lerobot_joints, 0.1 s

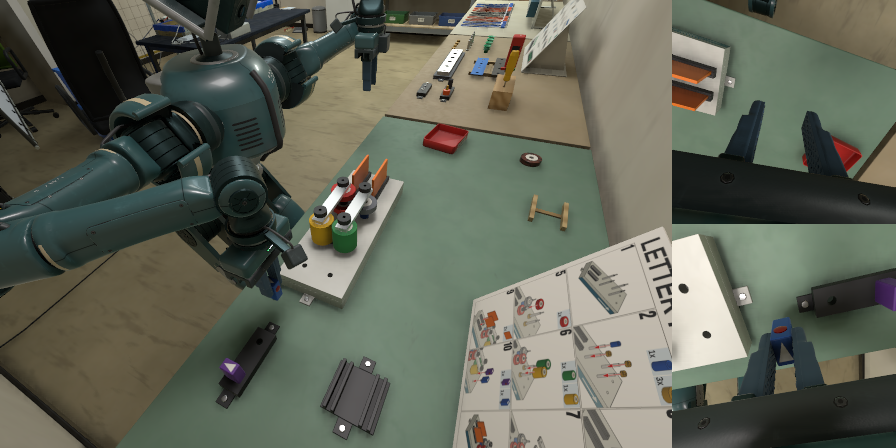R joints 126 76 -117 129 -79 92 50, 335 -311 108, 0 -1 -100, 1 -100 1, 17. L joints 116 68 -74 128 -56 113 -107, 284 265 244, 1 0 -100, -9 100 0, 37. Torso joints 285. Base. Camera 587 -521 542, -34 63 -70, 90 44 -5
{"right_j1.pos": 126.2, "right_j2.pos": 76.5, "right_j3.pos": -117.3, "right_j4.pos": 128.6, "right_j5.pos": -79.4, "right_j6.pos": 91.9, "right_j7.pos": 49.7, "right_grip.pos": 15, "left_j1.pos": 115.6, "left_j2.pos": 68.3, "left_j3.pos": -74.3, "left_j4.pos": 128.0, "left_j5.pos": -56.4, "left_j6.pos": 113.5, "left_j7.pos": -106.7, "left_grip.pos": 34, "t1.pos": 284.5, "forward.pos": 0.0, "left.pos": 0.0, "turn_left.pos": 0.0}

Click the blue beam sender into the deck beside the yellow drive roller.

{"right_j1.pos": 124.1, "right_j2.pos": 66.7, "right_j3.pos": -116.0, "right_j4.pos": 130.9, "right_j5.pos": -76.7, "right_j6.pos": 86.1, "right_j7.pos": 60.2, "right_grip.pos": 0, "left_j1.pos": 115.5, "left_j2.pos": 68.4, "left_j3.pos": -74.4, "left_j4.pos": 128.1, "left_j5.pos": -56.5, "left_j6.pos": 113.3, "left_j7.pos": -106.7, "left_grip.pos": 34, "t1.pos": 285.5, "forward.pos": 0.0, "left.pos": 0.1, "turn_left.pos": 0.0}
